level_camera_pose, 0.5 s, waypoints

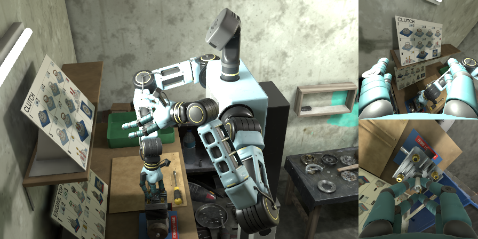R -143 1071 1094, -7 100 -7, 70 0 -72, 5, tips 19 -11 130, 19 10 131, -19 6 130, -19 -5 130. L -136 610 953, -82 32 47, 41 -24 88, 112, tips 19 66 131, 19 -66 131, -19 -66 131, -19 66 131. Base. Camera 1305, -2 55 83, 100 3 0
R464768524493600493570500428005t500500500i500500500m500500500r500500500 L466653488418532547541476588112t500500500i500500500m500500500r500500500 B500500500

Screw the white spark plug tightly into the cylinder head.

R464768529492600505444500417000t500511495i500480490m500483491r500517491 L466653488418532547541477588112
